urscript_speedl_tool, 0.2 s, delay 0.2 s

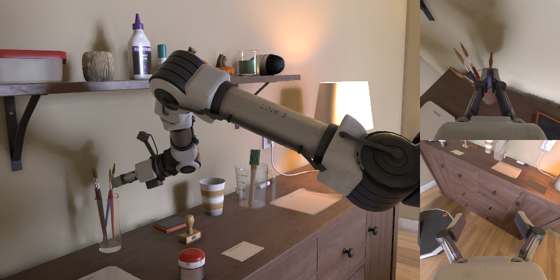R 847 299 1069, -86 42 27, 21 -19 96, 96. L -265 278 1031, -91 34 23, 30 16 94, 6. Camera 462, 0 16 99, 100 3 0

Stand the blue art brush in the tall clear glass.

speedl(in_tool([0.000, 0.000, 0.000, 0.00, 0.00, 0.00]), a=5) # right
rq_move(0) # right
speedl(in_tool([0.000, 0.000, 0.000, 0.00, 0.00, 0.00]), a=5) # left
rq_move(205) # left
